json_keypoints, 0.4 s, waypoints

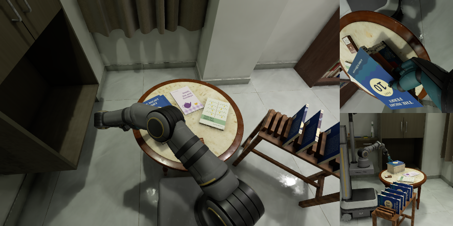R 462 240 587, 49 -87 -7, -3 6 -100, 8, tips 12 27 105, 20 48 106, 5 49 106. Base. Camera 14 156 1232, 60 -3 -80, -5 -100 0
{"arm": {"points": [403.4, 343.9, 595.2, 462.9, 238.9, 601.2, 462.0, 240.6, 572.7], "thumb": [11.9, 27.4, 104.7], "index": [20.3, 48.4, 105.8], "middle": [5.2, 48.6, 105.5]}, "base": [0.0, 0.0, 0.000]}

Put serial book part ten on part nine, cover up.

{"arm": {"points": [398.1, 350.4, 593.9, 458.7, 245.5, 606.2, 457.4, 248.0, 565.3], "thumb": [12.0, 20.2, 103.7], "index": [20.2, 56.8, 105.6], "middle": [5.2, 57.0, 105.3]}, "base": [0.0, -0.1, 0.000]}
